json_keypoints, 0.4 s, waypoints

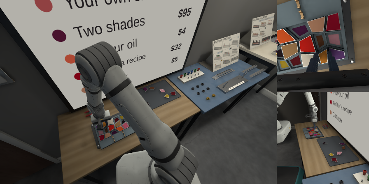R 409 300 28, 0 -1 -100, -15 99 -1, 23. Base. Camera 1 137 774, 66 -11 -74, -17 -99 0
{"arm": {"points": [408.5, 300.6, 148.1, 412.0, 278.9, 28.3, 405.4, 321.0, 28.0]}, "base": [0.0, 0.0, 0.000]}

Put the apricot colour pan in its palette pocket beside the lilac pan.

{"arm": {"points": [408.5, 300.0, 148.0, 413.8, 267.0, 28.2, 403.7, 331.7, 27.9]}, "base": [-0.3, 0.0, 0.000]}
